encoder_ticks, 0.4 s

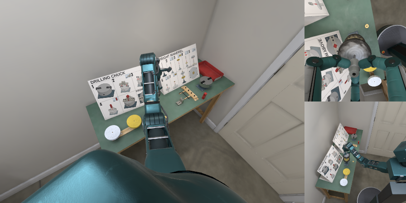R joints -52 48 78 -14 -89 -162, 454 437 269, 0 0 -100, -87 -49 0, 19, tips 0 -20 135, 14 8 135, -15 9 136. Torso joints 717. Base. Head 46 52. Camera 81 54 825, 42 44 -79, 72 -69 0
1456,2599,2937,1886,1037,206,19,0,-20,135,14,8,135,-15,9,136,717,0,0,2048,2574,2643

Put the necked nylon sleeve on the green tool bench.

1457,2576,3032,1822,948,264,4,0,-17,134,9,5,132,-8,4,132,717,0,0,2048,2573,2643
